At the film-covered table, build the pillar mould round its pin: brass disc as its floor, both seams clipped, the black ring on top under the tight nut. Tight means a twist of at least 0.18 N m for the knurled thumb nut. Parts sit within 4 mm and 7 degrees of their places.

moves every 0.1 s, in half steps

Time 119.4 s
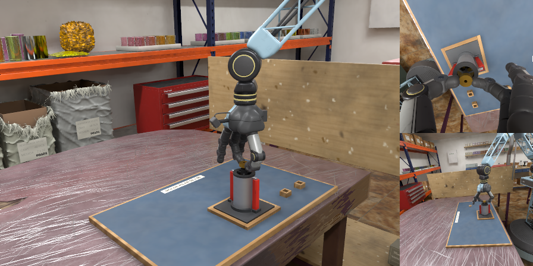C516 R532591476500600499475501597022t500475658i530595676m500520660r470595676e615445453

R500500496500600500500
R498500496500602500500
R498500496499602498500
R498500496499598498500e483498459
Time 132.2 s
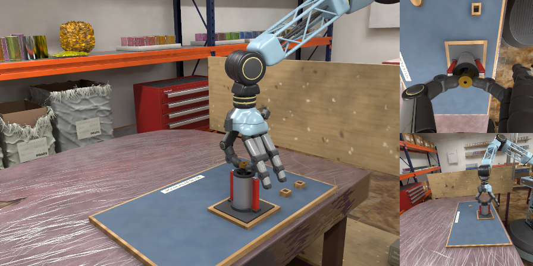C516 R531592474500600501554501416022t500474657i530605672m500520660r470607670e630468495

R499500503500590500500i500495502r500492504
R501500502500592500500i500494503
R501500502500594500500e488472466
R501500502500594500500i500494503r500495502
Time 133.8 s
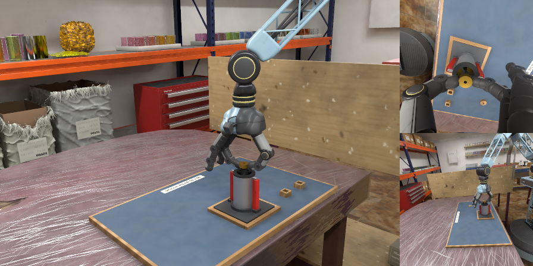C516 R531592476500600499425501566022t500475657i530595676m500520660r470595676e617447462

R503500497500598500500
R502500495500598500500e485490459
R502500495502598499500
R500500496502596499500
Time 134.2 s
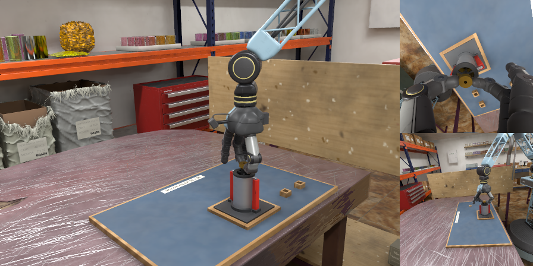C516 R532592476500600499489501599022t500475657i530595676m500520660r470595676e614445453

R500500496500596500500
R500500496500598500500
R498500496500598500500e484496461
R498500496500598500500
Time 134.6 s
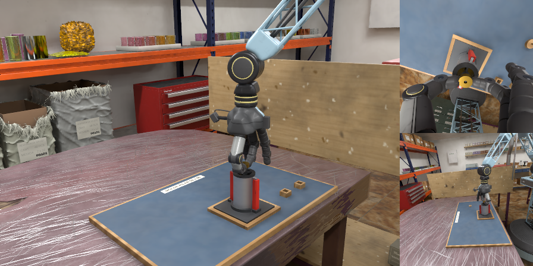C516 R532592475499600499558501581022t500475657i530595676m500520660r470595676e610444444

R498500496500596500500t500503499m500494498
R498500496502596499500t500501500m500499500
R498500496500598500500t500499500m500501500
R499500498500598500500
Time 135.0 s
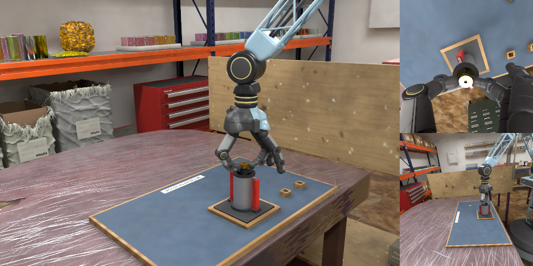C516 R532592474499600500598501521024t500474658i530595676m500521661r470595676e606444434

R497502499499596498500t500499499m500500499e482508462
R500502500499546498500t500499500m500501500
R503500501500468500500t500495500m500504499
R503498503500416500500t500494501i500514492m500507500r500514493
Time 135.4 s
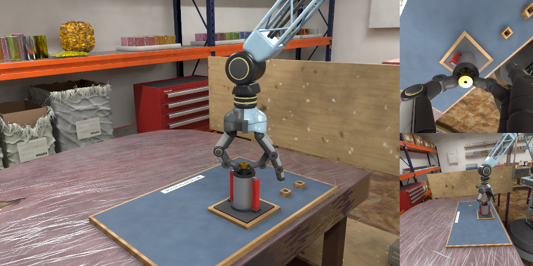C516 R531592474499600500600501492027t500472658i530595676m500523660r470595676e605444431

R501500502500402500500t500496500i500517491m500505500r500520489
R501502502500402500500t500499500i500517490m500502500r500520488
R501500502500402500500t500502500i500516489r500516489
R501498502500402500500i500512491r500511491e520498548
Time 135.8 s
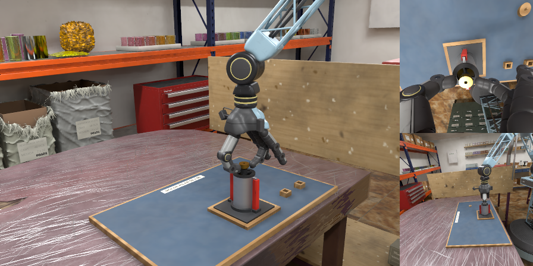C516 R532593475500600500579500561035t500469658i530615665m500527660r470617663e608444439

R501500502500402500500i500509493
R502500504498402501500
R501500502498404501500i500502498r500502498
R499500503500404500500i500502498
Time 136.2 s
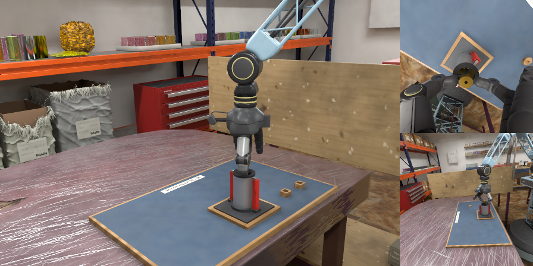C516 R532592475500600499517501599034t500470658i530622659m500527660r470624658e612444449

R499500503500404500500i500503497
R498500501498402501500
R499500503498402501500e518512549
R498500501500404500500i500504496
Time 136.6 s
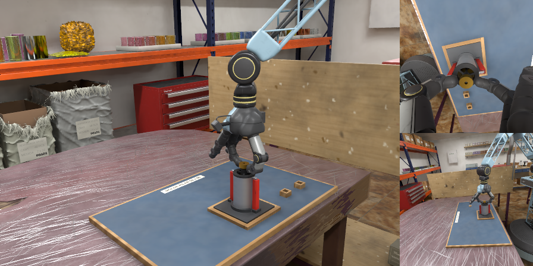C516 R531592476500600499446501584034t500470658i530622659m500527660r470624657e616446458

R498500501500404500500
R497500499500404500500
R500500500500404500500e517518545
R500500500499402498500
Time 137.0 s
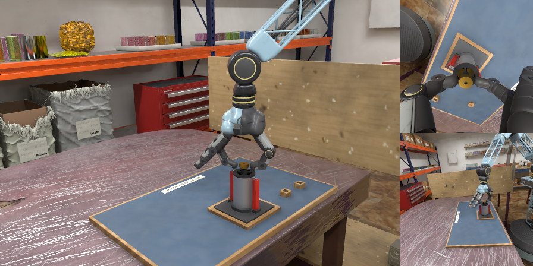C516 R531592475500600500404500527034t500470658i530622659m500527660r470624657e619449467

R497500499499402498500
R497500499500404500500
R499500498500404500500
R500500500500404500500e517524545
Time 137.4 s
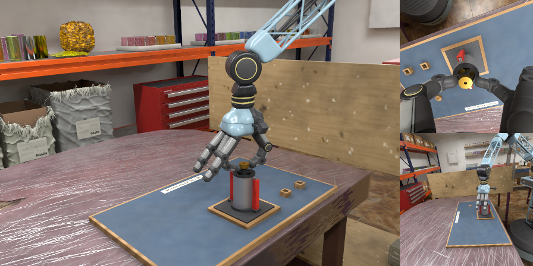C516 R531592475501600501411501455034t500470658i530622659m500527660r470624657e622453475

R499500498500406500500
R501502497500408500500
R500500496500408500500
R501500497499406498500e516530543
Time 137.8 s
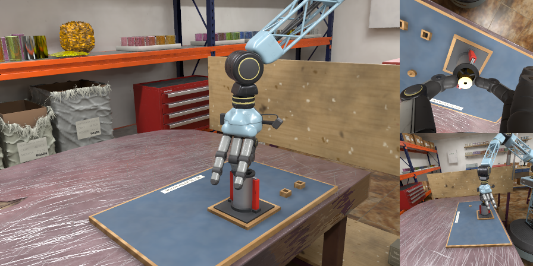C516 R530592475500600501461501408034t500470658i530622659m500527660r470624657e625458484

R502500499499406498500
R500500500500408500500
R501500497500408500500t500503500i500503498m500497500
R501500497500410500500t500505500m500495500e514534539
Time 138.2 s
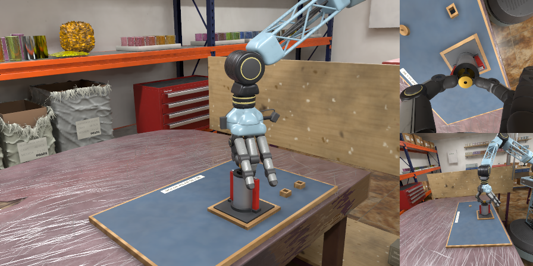C516 R531592474500600501531501405033t500471658i530623659m500527660r470624657e628465492

R502502499498410501500m500495500
R503500501500412500500t500499500m500495500
R502500499500414500500m500495500
R501500497500424500500t500500499m500499499e509532527
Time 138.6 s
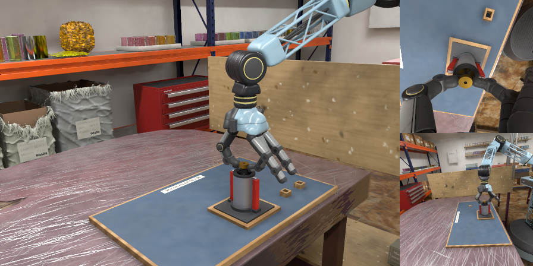C516 R531592474499600501583501444026t500472658i530624657m500521660r470624657e632472500

R500500500500458500500t500504498i500496503m500497498r500496503
R501500502500488500500t500506498i500493506m500492496r500493506
Rt500506498i500492506m500491496r500492506
Rt500507498i500492506m500490496r500492506
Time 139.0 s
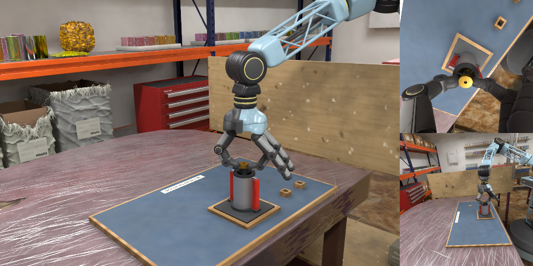C516 R531592474499600500592501461022t500474657i530618662m500520659r470618662e632475502

Ri500492506m500490496r500492506
Ri500492505r500492505
R500500500500526500500i500492505r500492505
R500500500500562500500i500492505r500492505
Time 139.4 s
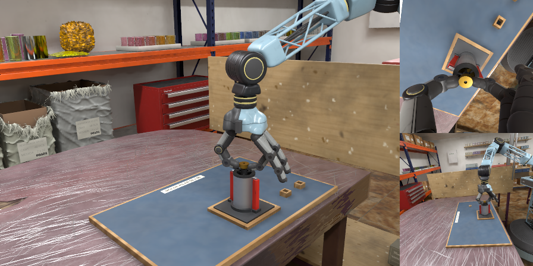C516 R531592474499600500589501455022t500475658i530608669m500520659r470608668e632474501

R500500500500584500500i500492505r500493504
R499500503500590500500i500492504r500492504e488470472
R499500503500590500500i500491504r500493504
R501500502500592500500
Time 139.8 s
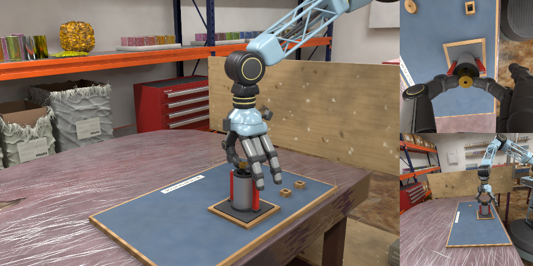C516 R530592474500600501544501410022t500475658i530598674m500520660r470599674e629467494

R501500502500594500500t500506497i500496502r500495503
R501500502500594500500e488472466
R501500502500594500500
R503500501500596500500
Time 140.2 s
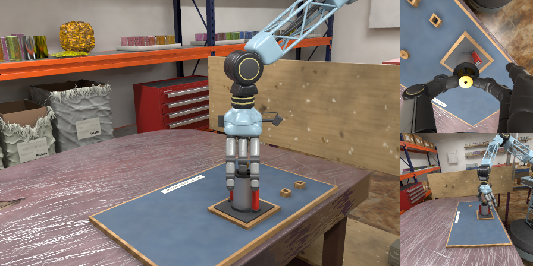C516 R530593475500600501477501403021t500475658i530595676m500520660r470595676e626461487

R503500501500596500500
R503500501500594500500
R503500501500594500500e489478463
R503500501500596500500
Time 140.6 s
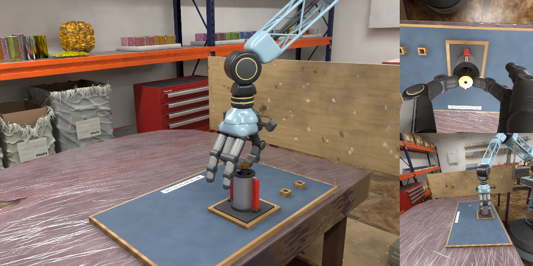C516 R530593476501600500419501441021t500475658i530595676m500520660r470595676e623455478

R504500500500598500500
R504500498500600500500
R504500498500600500500
R504500498500598500500e486482462
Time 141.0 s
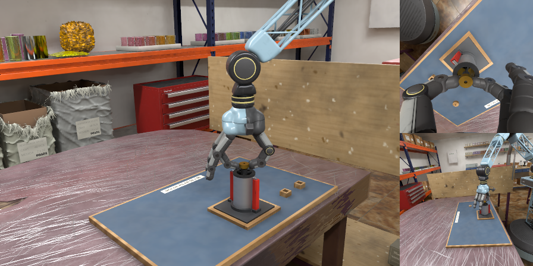C516 R531593476501600499401501511021t500475657i530595676m500520660r470595676e619450469

R503500497500598500500
R503500497500598500500
R503500497502598499500
R501500497502598499500
